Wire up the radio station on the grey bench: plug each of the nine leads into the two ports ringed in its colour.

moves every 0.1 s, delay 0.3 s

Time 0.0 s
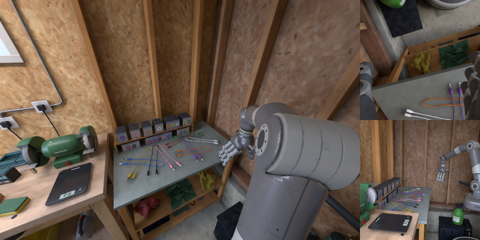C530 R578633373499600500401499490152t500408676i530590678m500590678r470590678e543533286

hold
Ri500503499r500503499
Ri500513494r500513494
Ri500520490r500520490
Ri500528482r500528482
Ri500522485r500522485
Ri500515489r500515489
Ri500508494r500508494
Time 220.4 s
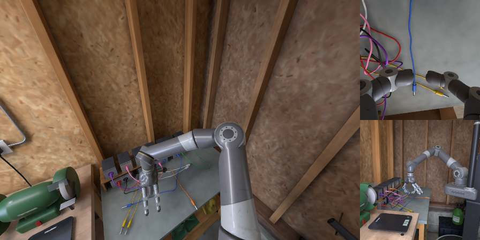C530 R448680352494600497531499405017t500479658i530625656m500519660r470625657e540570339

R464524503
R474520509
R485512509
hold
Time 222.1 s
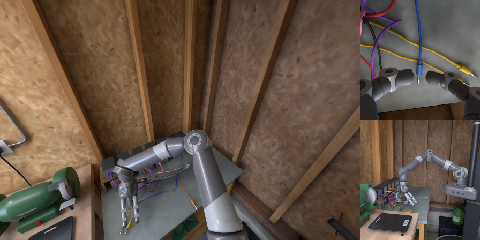C530 R421696348494600497531499405017t500479658i530625657m500519660r470625657e514583346

R502516500
R499512500e498509503
R495506498e495507502
R491501497e492504500
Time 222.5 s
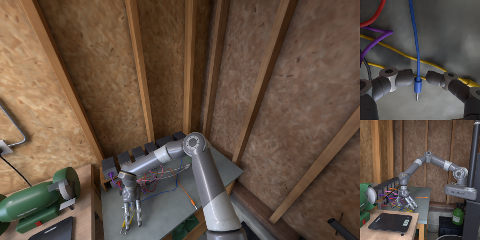C530 R424707348494600496530498405017t500479658i530625657m500519660r470625657e514588348

R493500497
R498500499
hold
hold
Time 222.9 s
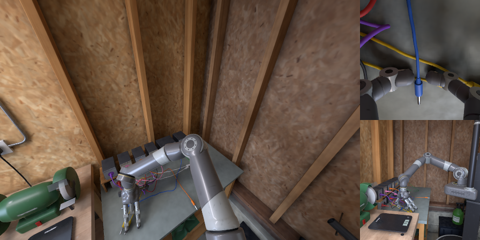C530 R421709347494600496530498405017t500479658i530625657m500519660r470625657e511591349

hold
hold
R496500499
R492500498t500503500m500496500
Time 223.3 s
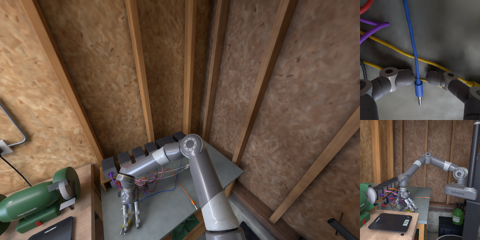C530 R421709347494600496530498405017t500479658i530625657m500519660r470625657e511591348

R494500498t500504500m500495500
Rt500504500m500495500
Rt500504500m500495500
Rt500504500m500495500
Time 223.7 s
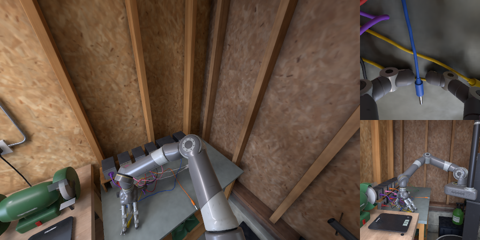C530 R419709346494600496530498405015t500480658i530625657m500518660r470625657e510592348

Rm500495500
Rt500504500m500495500
Rt500504500m500495500
Rt500505500m500500499
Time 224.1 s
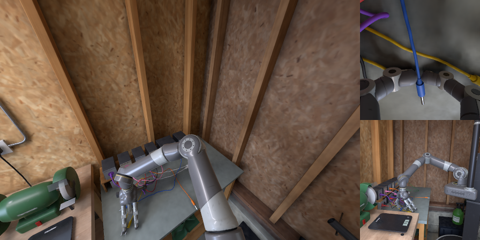C530 R419709346494600496530498405004t500484658i530625657m500512660r470625657e509592348

R500501500t500502498i500499501m500496497
Rt500507495i500494505m500487492r500496503
Rt500511493i500493506m500480488r500493506
Rt500512492i500493506m500478486r500493506
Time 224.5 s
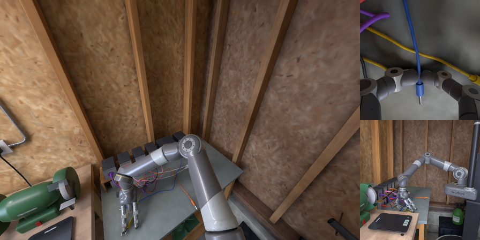C530 R419709346494600496530498405001t500486659i530625657m500511661r470625657e509592348

Rt500509495i500492506m500484491r500492506
R500499500t500508495i500492506m500486492r500492506
R500492500t500509495i500492506m500486491r500492506
R501484500t500510494i500492506m500483489r500492505
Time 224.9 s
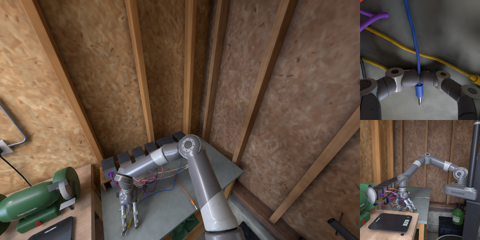C530 R419709346494600496530498405000t500488657i530620661m500506659r470620661e509592348

R505478499t500507496i500492505m500488493r500492505
R510476498t500505498i500492505m500492496r500492505
R515475496i500492505r500492505e518483496
R518475495i500492505m500491495r500492505e521483495
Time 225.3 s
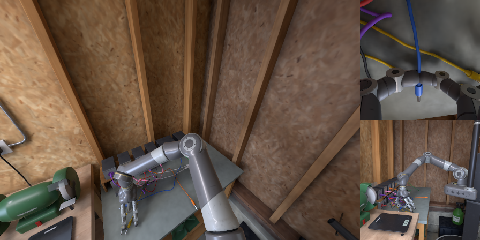C530 R419705346494600496530498405000t500488657i530611668m500506659r470610669e510589347

R520476495i500494503m500492496r500494503e521482493
R520476495t500503499i500499500m500495498r500500499e521481492
R520476495i500504497r500505497e521482491
R520477495t500504498i500508495m500494497r500509495e521483491
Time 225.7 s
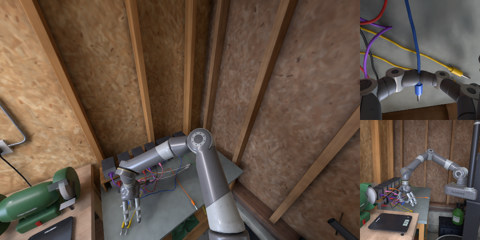C530 R426693344493600496530498405000t500487658i530602674m500507660r470600674e518581345

R518479495i500509495m500494497r500509495e519485491
R514483496i500508495r500508495e515488492
R508491498i500507496r500507495
Ri500505496r500506496
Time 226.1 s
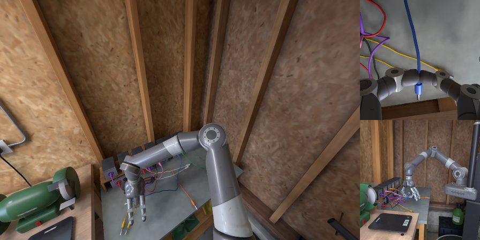C530 R435683342493600496530498405000t500487659i530605671m500507661r470605671e528573341

R500500500i500503498r500503498
Ri500499500r500500501
R501497500500502500500i500498501r500498501
R506485498498508500500r500497502
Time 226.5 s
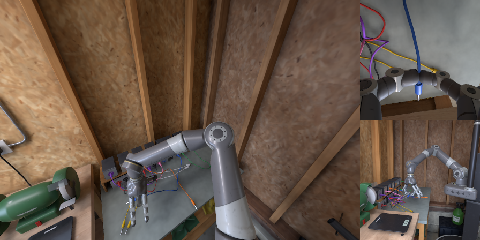C530 R438679341494600496530498405000t500487659i530613666m500507661r470613666e532569339

R512472496497516501500i500499501r500502498
R520464499496522502500
R527461505494526503500r500509493e542484480
R532466515494527504500r500508494e546489480
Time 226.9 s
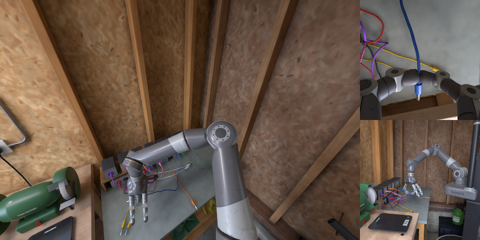C530 R440675340493600495521496402000t500487659i530611667m500507661r470608670e534568337

R535474524495527504500i500501499e544493480
R534485532495527505500i500502498r500507494e539498484
R532495538496527505500i500503498r500506495e534503488
R530505541496527505500i500503498e528507493
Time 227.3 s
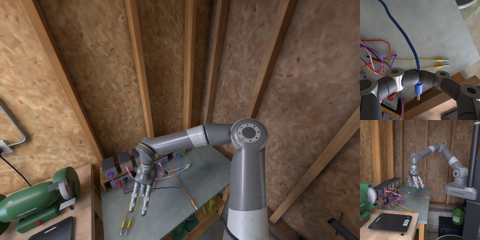C530 R452659345485598492482489402000t500487659i530611667m500507661r470612668e551560328

R527512542497527506500
R523518542499527506500i500501499
R520523540499527506500
R516527540500523505500
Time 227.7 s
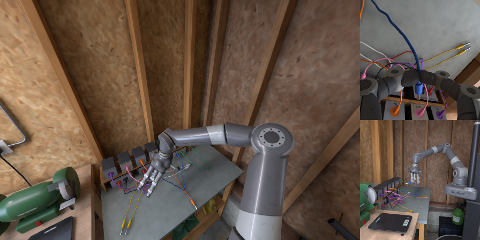C530 R466658362473596495445480419000t500487659i530614665m500507661r470614666e566561323

R514530539501517504500
R510533537501510502500
R507535536e498528523
R504538533
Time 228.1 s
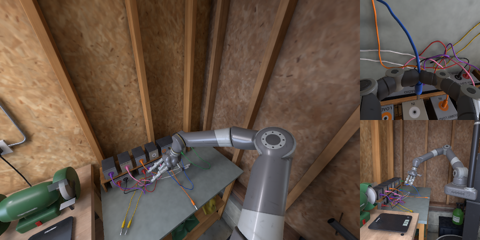C530 R474669380465594505421473445000t500487659i530615664m500507661r470614666e572566324

R502540531
R498540528
R495538525
R493527520
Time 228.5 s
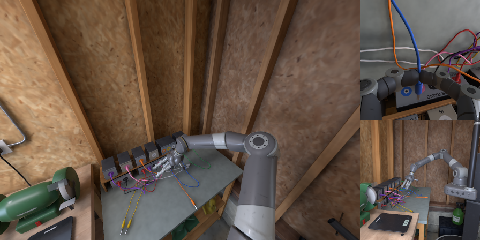C530 R477683394465593506418472451000t500487659i530615664m500507661r470614666e572578333

R492515516
R494506508
R497502502r500505496
hold
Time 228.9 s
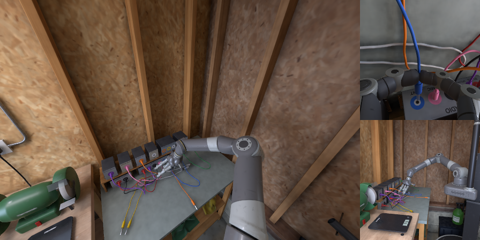C530 R475699406465593506418472450000t500487659i530615664m500507661r470614666e567590342

Ri500499501r500504497
R500500501i500497502r500502498
R498499505500499500500i500496503r500501499
R495499510i500495504r500499501
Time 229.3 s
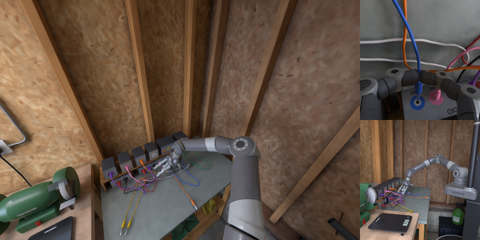C530 R474700408465593507418473450000t500487659i530615664m500507661r470615665e565592344

R494501509i500495504r500495503
R496503506i500494504r500495504
R497502504501499501500
R497501505502499502500i500496502r500495503
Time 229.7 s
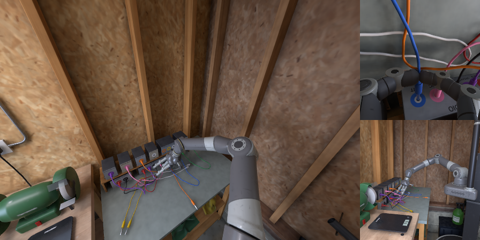C530 R473700411465593507418473449000t500487659i530611667m500507661r470617664e563593345

R497500504503499502500i500496502r500499501
R498499503503498501500i500496502
Ri500497502r500498501
Ri500497502r500499500
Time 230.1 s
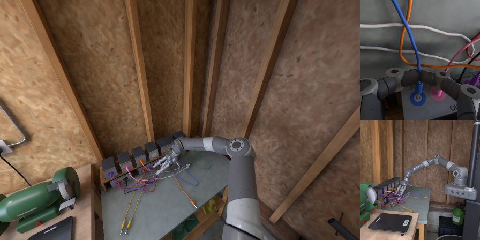C530 R471701413463593508419472448000t500487659i530605671m500507661r470610669e562595346

R500499500500500501500
hold
hold
hold
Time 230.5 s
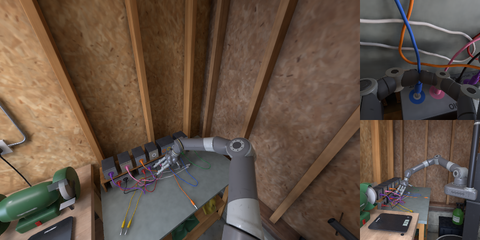C530 R471700413462592509420473446000t500487659i530602673m500507661r470607671e563595346

R504500494
R508500489499501499500e509496495
R509498487498502498500
R508498487497502498500
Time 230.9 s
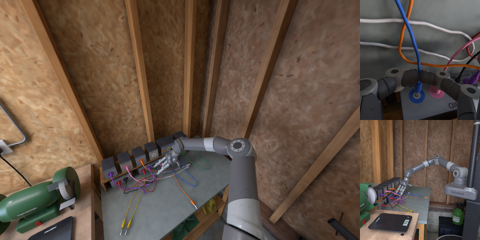C530 R471700413462592509421472446000t500487659i530601673m500507661r470605672e563595346

R505498492
hold
R500500500499500500500
hold
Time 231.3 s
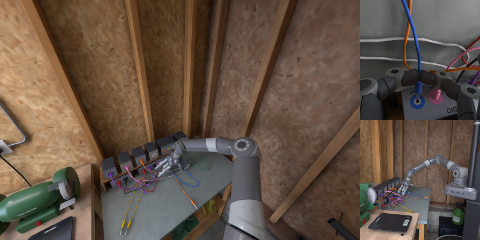C530 R474700408464593508419473448000t500487659i530601674m500507661r470605672e566592344

hold
R496500505
R493501510501499500500
R493502509
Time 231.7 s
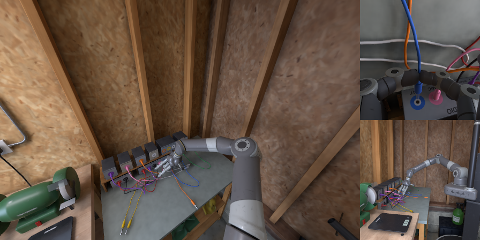C530 R475700407464593507419472449000t500487659i530601674m500507661r470605672e566592344

R496503507501500501500
R497502505
R497501505502500501500
R497500504503499501500
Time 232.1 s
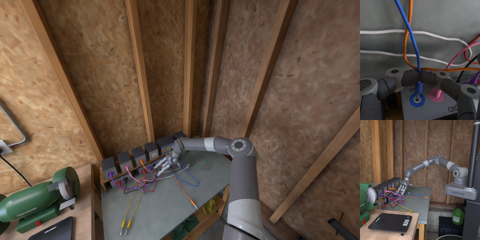C530 R472700411464593507419473448000t500487659i530601674m500507661r470605672e564594345

R498499503503499502500
hold
hold
hold
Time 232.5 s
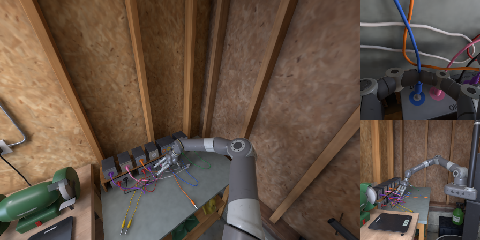C530 R471701413462592510420473446000t500487659i530601674m500507661r470605672e563595346

hold
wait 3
R497500505499497499500
R494500510498496498500
R492500511497496498500
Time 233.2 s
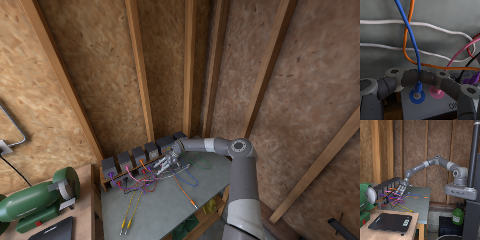C530 R471701413461592511421472446000t500487659i530601674m500507661r470605672e564596346

R492499512498497498500i500501499r500507495
R493499512i500503498r500508495
R492499512i500504498m500493496
R493499512t500505497m500492495
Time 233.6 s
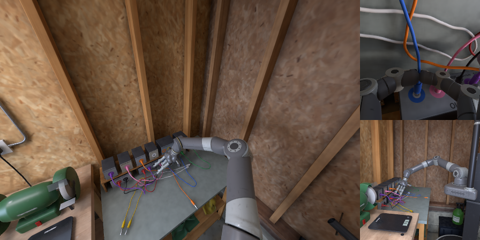C530 R469701416463593506423472443000t500487659i530601674m500507661r470605672e560599348

R494498511i500501499m500491495
R494499510t500506497i500499500m500489494
Ri500498501r500501499
R497500505t500507496i500497502m500488493
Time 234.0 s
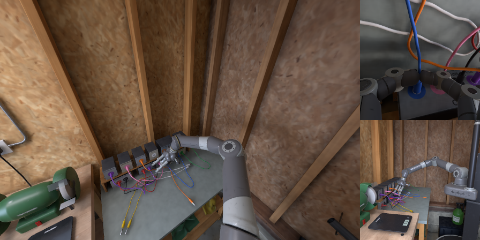C530 R466701419463593504423472442000t500487658i530604672m500509661r470610669e555601351

R498500503i500496502m500487493r500499500
R499500501t500508496i500495503
R500500500500499500500i500495502r500501499
hold
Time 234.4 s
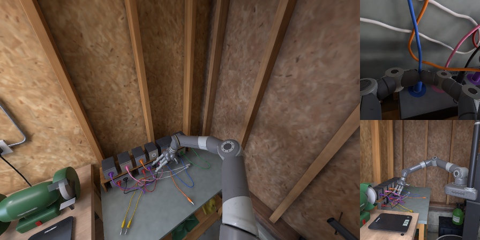C530 R466701420464593504423473443000t500487658i530603673m500509661r470609670e555601351

hold
Ri500498501m500487493r500506496
R499501501t500506496i500503499m500489494
Rt500500498i500514493m500498497r500513491
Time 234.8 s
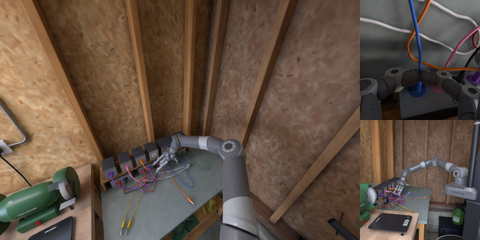C530 R467701419464593504423473442000t500487658i530596675m500509661r470604673e555600350

Rt500494499i500523486m500507499r500518486
Rt500493500i500521486m500510500
Rt500492500i500515489m500510500r500510492
Ri500510492m500506500r500508493
Rt500498500m500502500r500508493
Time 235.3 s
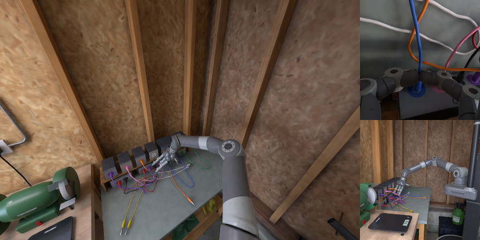C530 R466701419464593504423473442000t500486658i530603672m500509660r470610669e555600350

Rr500505496
R503494495i500502498
R508485488i500502498
R511472487500501499500e514479489
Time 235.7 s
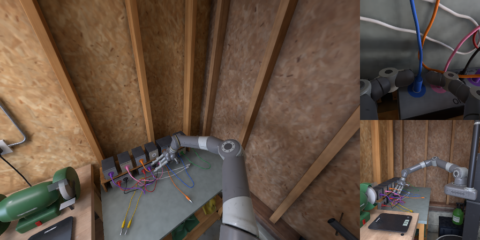C530 R466701420464593504423473442018t500479657i530623658m500519660r470622660e555601350

R511460491500501497500
R514456493500502495500
R520456494499503494500
R530467492499503494500
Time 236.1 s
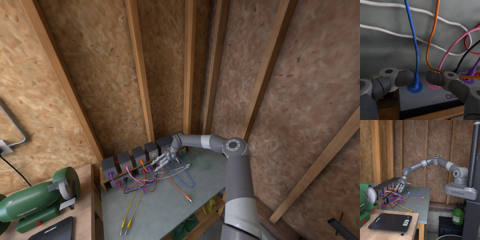C530 R469694416464593505423473442017t500479658i530625657m500519660r470625657e559595347

R542485491499503494500i500500501e516480482
R547504490499503494500e519489485
R545519490499503494500e517495489
R540529490499503494500e512500494
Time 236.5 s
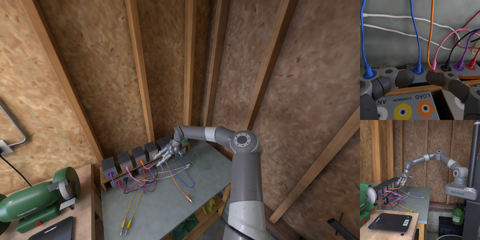C530 R479676413472596507419480445017t500479658i530625656m500519660r470625657e562580339

R536535491499503493500e509504498
R530539493499503494500
R523540495499503495500
R514537496499501496500
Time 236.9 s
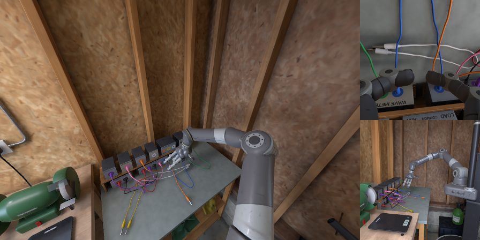C530 R499683408481598507415487450017t500479658i530624657m500519660r470625657e570577334

R505532498
R501525500
R500518500
R494510496
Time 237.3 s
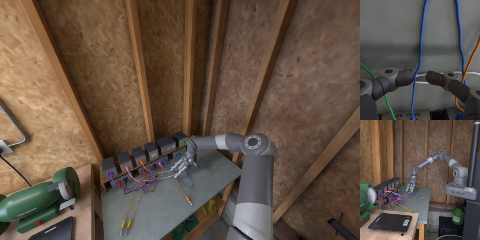C530 R509699406488599506412492453017t500479658i530624658m500519660r470625657e571582336

R485504491500500501500
R479501488
R478501487499500501500e494500503
R477501487t500500501e495501503
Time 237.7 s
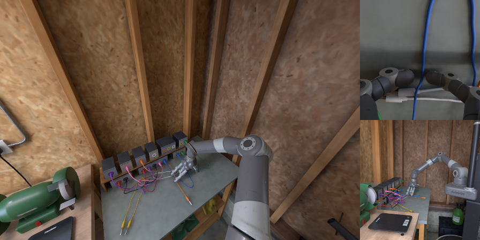C530 R510709405489599505412493453017t500479658i530624658m500519660r470625657e570586339

R476501486499500502500e493500503
R478501486e492498502
R481501487e493499502
R486495490499501501500e496496500
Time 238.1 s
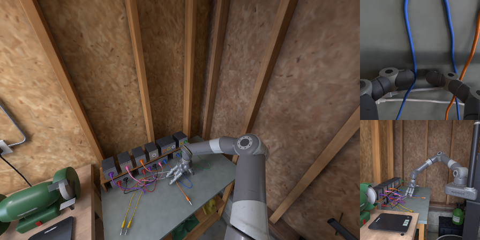C530 R501709400488599505412492453017t500479657i530624658m500519660r470625657e567585340

R493485494499502501500e499490495
R501476498500505501500t500501501e504485490
R509471499499508501500
R517469498499515501500t500501500
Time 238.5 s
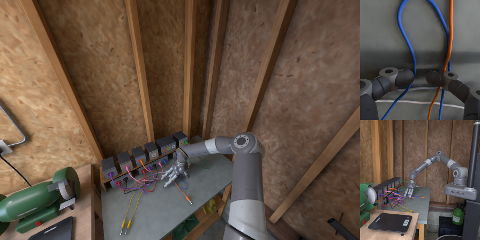C530 R492709395487599504412490453017t500479658i530624658m500519660r470625657e563583341

R521467496499525502500
R525468498498530503500
R528471504498531503500t500500499
R526484515499531503500e508490486
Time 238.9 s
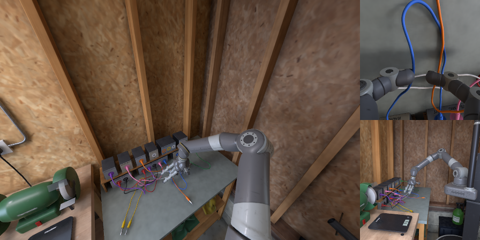C530 R495696394486599506406489467017t500479659i530624658m500519660r470625657e566575334

R520499526499530503500
R510513531499530503500
R500523529500529502500
R494524523501525502500
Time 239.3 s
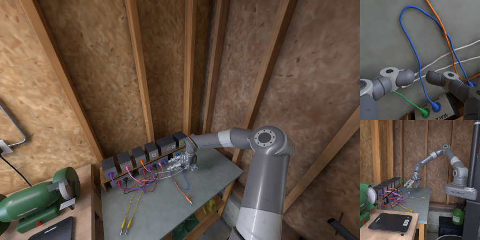C530 R506684396486598511402484514016t500480658i530624658m500519660r470625657e571565324

R493520517502519502500
R495512509502511501500
R497505503501504500500
hold
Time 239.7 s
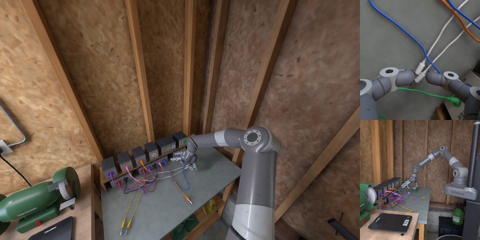C530 R508693408488598516419481555017t500479658i530624658m500519660r470625657e565570331

hold
R501511503500497500500
R502521506500496500500
R502524507501496500500e503518511
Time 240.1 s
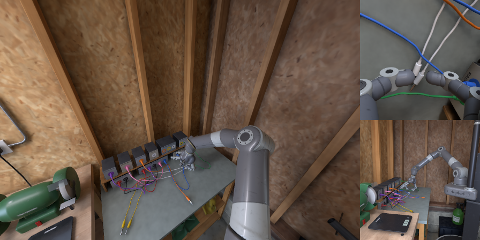C530 R507696411489598518425479563017t500479658i530624658m500519660r470625657e562571334

R501521505501497500500e503516509
R500516502
R499511500
R497507498
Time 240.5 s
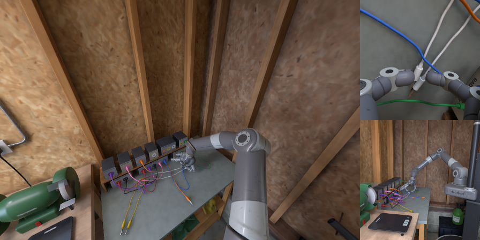C530 R507703413488598518422479559017t500479658i530624658m500519660r470625657e563577337

R496504497m500499500
R496503497
hold
Rt500499501
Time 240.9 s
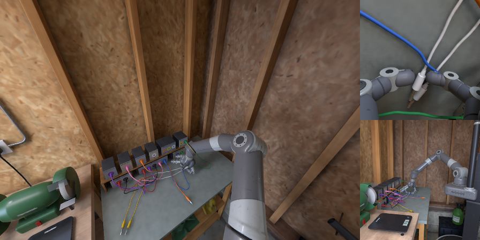C530 R507708414488598518422479558016t500480658i530624658m500519660r470625657e562580339

hold
hold
hold
R498502500t500503501m500495500
Rt500504501
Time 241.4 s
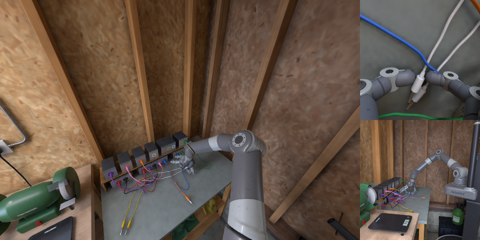C530 R506709413488598518421480558016t500480657i530624658m500519660r470625657e562580340

Rm500495500
Rt500504500m500495500
Rt500504500m500495500
Rt500504500m500498500
Rt500501499m500496498
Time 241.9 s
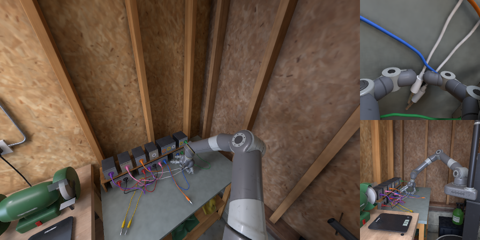C530 R506709413488598518421480558009t500482658i530624658m500515660r470625657e561580340

Rt500506496i500497502m500488493r500495504
Rt500510493i500494505m500481488r500493506
Rt500512493i500491508m500481488r500493506
Ri500492506m500482489r500492506
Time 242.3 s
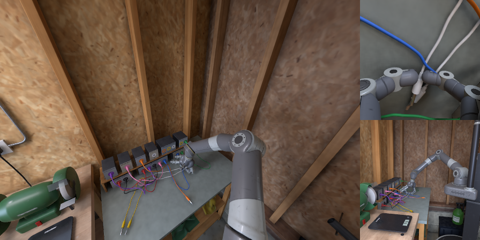C530 R506709413488598518421479558004t500485658i530624658m500512660r470625657e561580340

Ri500494504r500492506
R500499499t500511494i500495503r500492506
R500491499i500494504m500481488r500492505
R500480498500498500500i500492505m500483490r500492505
